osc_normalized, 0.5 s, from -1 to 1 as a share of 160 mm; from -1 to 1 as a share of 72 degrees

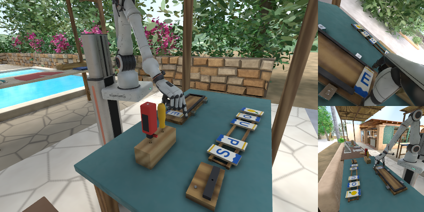R 452 -213 39, 0 -5 -100, 97 -25 2, 98, tips 21 -16 175, 22 145 177, 9 61 105, -14 57 93, -31 55 84. Base. Camera 638 -987 419, -30 87 -39, 95 32 -4

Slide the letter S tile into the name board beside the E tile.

[-0.001, 0.000, 0.051, 0.000, 0.000, 0.000, -0.43, 0.000, 0.000, 0.000, 0.000, 0.000, 0.000, 0.000, 0.000, 0.000, 0.000, 0.000, 0.000, 0.000, 0.000, 0.000, 0.000, 0.000, 0.000]
